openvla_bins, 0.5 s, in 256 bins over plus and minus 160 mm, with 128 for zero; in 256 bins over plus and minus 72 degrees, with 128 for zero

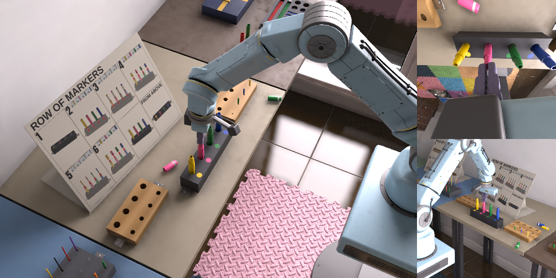R -21 -1 1362, -4 65 76, 24 -73 63, 3. Base. Camera 1207, 0 -61 -79

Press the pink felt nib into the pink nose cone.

128 128 128 128 128 128 66 128 128 128
